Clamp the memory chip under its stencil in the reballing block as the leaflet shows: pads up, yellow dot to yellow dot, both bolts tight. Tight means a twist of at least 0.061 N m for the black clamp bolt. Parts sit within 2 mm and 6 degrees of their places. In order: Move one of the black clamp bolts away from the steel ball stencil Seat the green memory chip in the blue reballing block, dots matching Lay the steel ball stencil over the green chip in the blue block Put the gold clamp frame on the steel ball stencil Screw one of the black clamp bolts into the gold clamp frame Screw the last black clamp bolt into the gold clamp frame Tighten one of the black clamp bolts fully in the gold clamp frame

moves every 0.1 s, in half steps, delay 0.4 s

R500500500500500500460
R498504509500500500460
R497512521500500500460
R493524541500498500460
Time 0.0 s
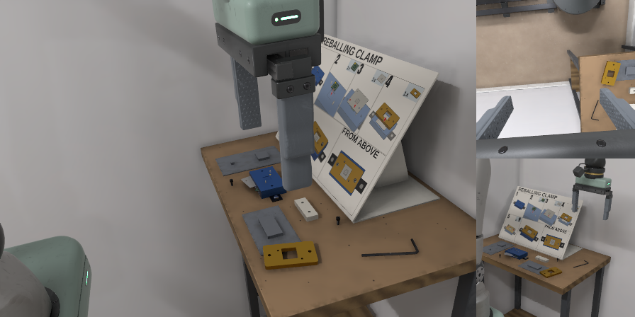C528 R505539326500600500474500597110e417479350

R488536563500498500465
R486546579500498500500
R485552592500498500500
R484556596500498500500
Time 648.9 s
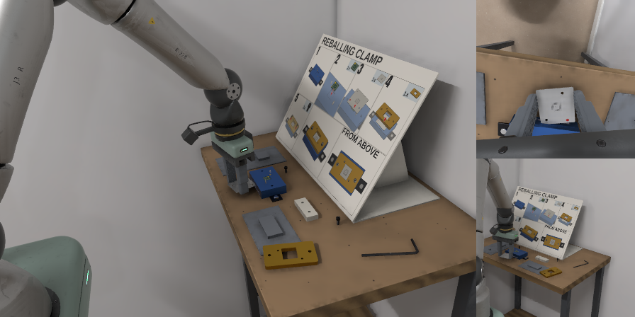C528 R488617437501600501452500588045e435497395

hold
hold
hold
hold
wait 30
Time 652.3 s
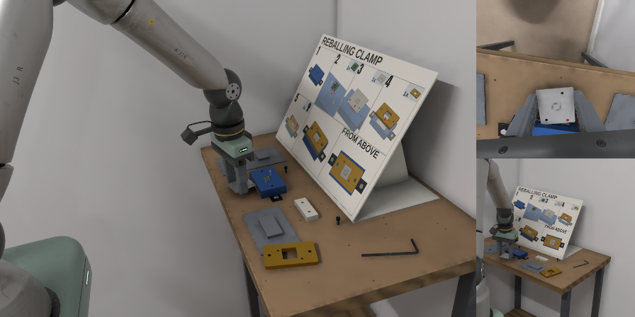C528 R488617437501600501452500588045e435497395

hold
hold
hold
hold
R489500497
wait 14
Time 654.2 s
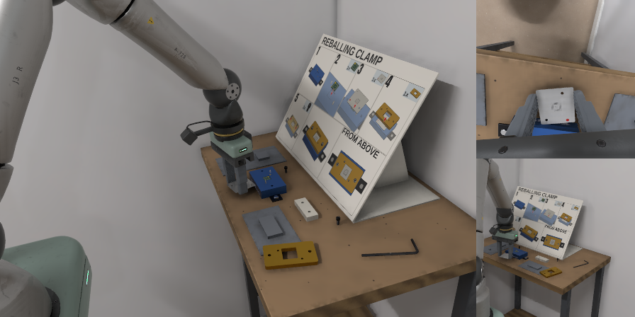C528 R488617437501600501452500588045e435497395

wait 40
R498500499
hold
R500500500
hold
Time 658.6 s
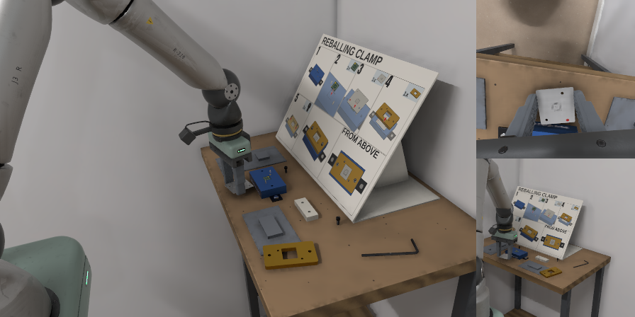C528 R487618437500600500452500588045e435497395

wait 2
R500492500
R500484500500498500500
R500472500
R504464501500490500500
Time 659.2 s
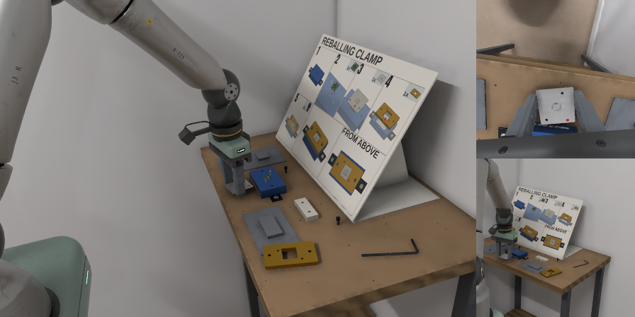C528 R487618437500600500452500588045e435497395

R519470502500464500500
R533484502500438500500
R541496500500420502500
R546500501502412500500
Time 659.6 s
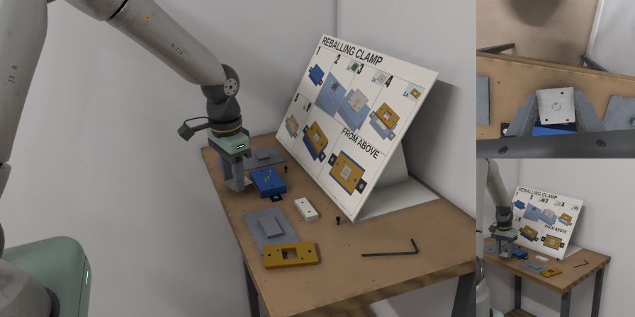C528 R487614437500600500451500587045e434496394

R548500501502410500500e539514491
R546500501502412500500
R540500503504418499500
R535502502503430497500
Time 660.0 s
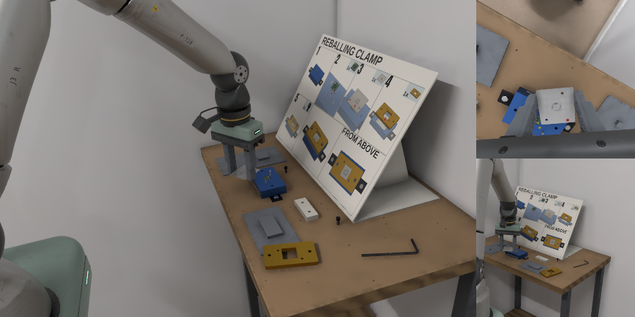C528 R493610437499600500419499559045e438496390

R523512501501456498500
R511520502500480500500
R502516500
R500504500500498500500
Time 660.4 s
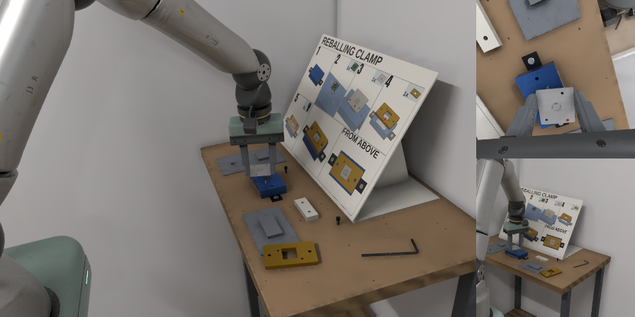C528 R504610437499600502401499490045e449500387

hold
hold
R500504500
R500508500
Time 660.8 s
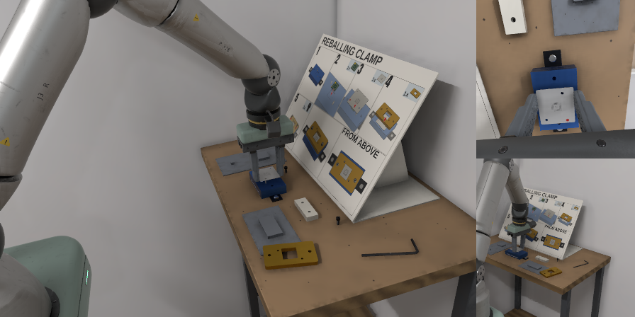C528 R506613437499600502403500475045e451502387

R500512500
R498510500
R500506500
hold
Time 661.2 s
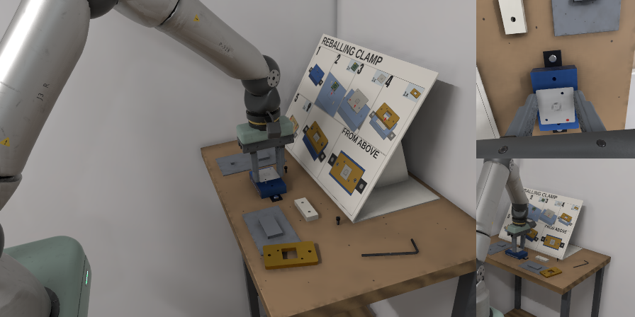C528 R506614437499600502403500475045e452502387

R500502500
hold
R500502500500500500515
R500502500500500500506
hold
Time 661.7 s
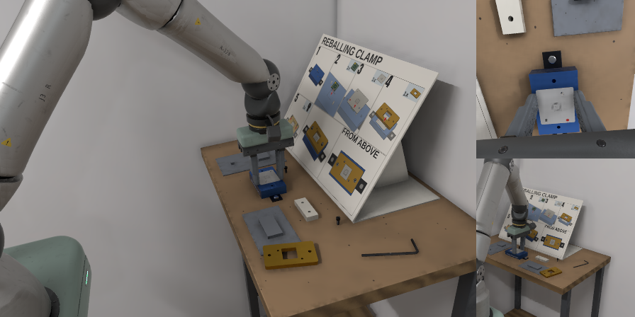C528 R506615437499600502403500475045e452502387

hold
hold
hold
R501492496500504500500
R501484487500512502508
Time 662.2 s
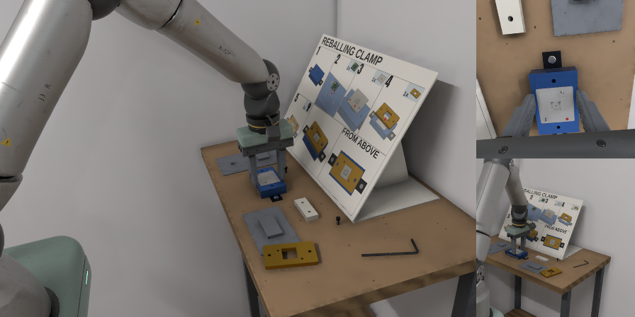C528 R506615437499600502403500475051e452502387

R503486468500528502500
R506494447500546500500
R507500428500564502500
R508500414501578504500
R510500405501584504500
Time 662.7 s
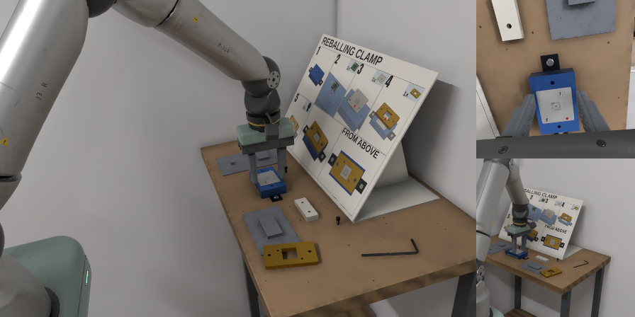C528 R506613434499600502401499486059e451501386

R509498403500588502500
R509500401499588504500
R509500401499588504500e490490484
R509500403499586504500
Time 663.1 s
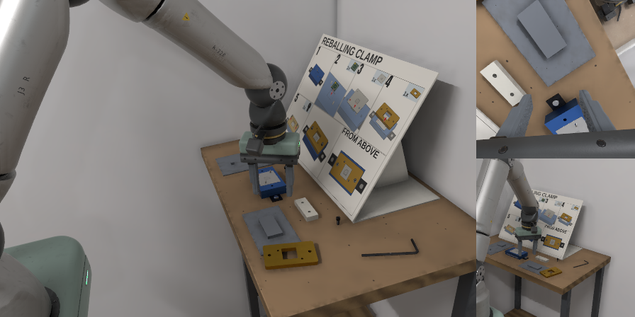C528 R508613415499600504409497541059e448496380

R507500412499580504500
R508502424501568504500
R506504441500554502500
R504512464499532502500
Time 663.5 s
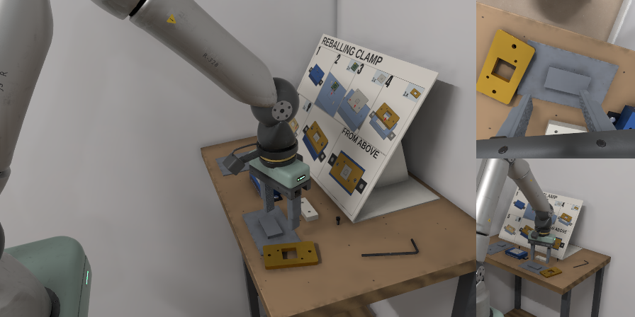C528 R510613396499600504448496586059e446494376

R503522485499514502500
R501516496
hold
R500500500
